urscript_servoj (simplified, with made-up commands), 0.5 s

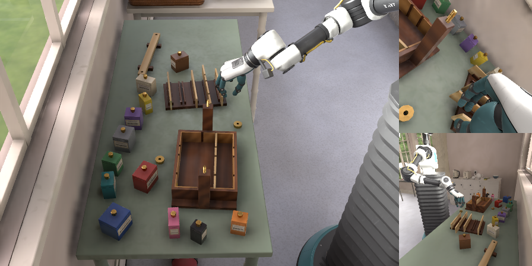R joints -22 56 101 18 -47 45, 375 -536 97, -1 -14 -99, 94 -35 5, 19, tips 15 30 125, 23 64 126, 7 64 126, -10 40 66, -21 39 59. Torso joints 427. Base. Camera 954 462 1030, -30 -65 -70, -91 42 0
servoj([-0.3762, 0.9692, 1.7548, 0.3175, -0.8150, 0.7837])
rq_move(205)
set_thumb([0.015, 0.030, 0.125])
set_index([0.023, 0.064, 0.126])
set_middle([0.007, 0.064, 0.126])
set_ring([-0.010, 0.040, 0.066])
set_little([-0.021, 0.039, 0.059])
set_torso([0.427])
set_base([0.000, 0.000, 0.0000])

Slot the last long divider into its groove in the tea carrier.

servoj([-0.0886, 0.9522, 1.3341, 0.6389, -0.6889, 0.2593])
set_middle([0.007, 0.065, 0.126])
set_base([0.000, 0.000, 0.0003])
